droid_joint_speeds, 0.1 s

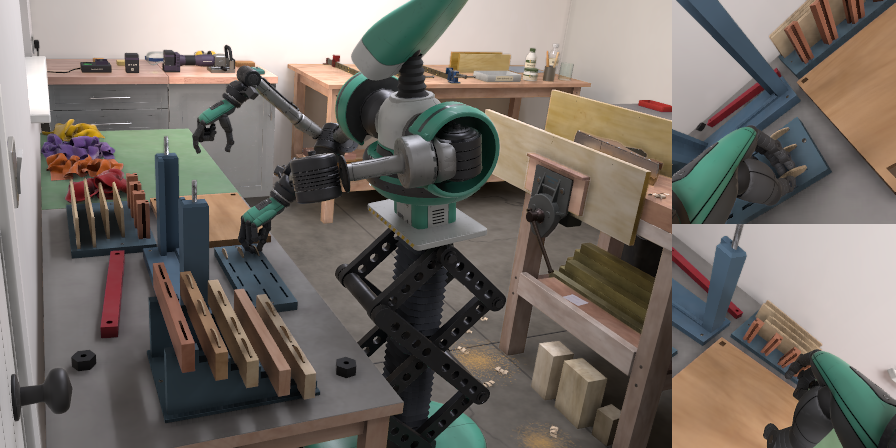R joints -1 53 38 122 64 -93 5, 412 -439 219, -1 1 -100, 100 2 -1, 44, tips 15 7 121, 15 88 122, 6 43 74, -10 41 66, -21 39 59. L joints 87 -7 -107 98 43 -90 114, 360 -166 36, 0 0 -100, -100 -3 0, 5, tips 15 -37 125, 24 -57 126, 7 -58 125, -10 -40 66, -22 -39 59. Torso joints 241. Base. Camera 794 1398 737, -36 -86 -36, -93 36 6

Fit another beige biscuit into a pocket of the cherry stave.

[0.00, 0.00, 0.00, 0.00, 0.00, 0.00, 0.00, 0.55, 0.000, 0.000, 0.000, 0.000, 0.000, 0.000, 0.000, 0.000, 0.000, 0.000, 0.000, 0.000, 0.000, 0.000, 0.000, 0.01, 0.01, 0.02, 0.01, 0.01, -0.01, -0.01, 1.00, 0.000, -0.016, 0.000, 0.001, 0.024, 0.001, 0.000, 0.020, 0.000, 0.000, 0.000, 0.000, 0.000, 0.000, 0.000, 0.000, 0.000, 0.000, 0.00]
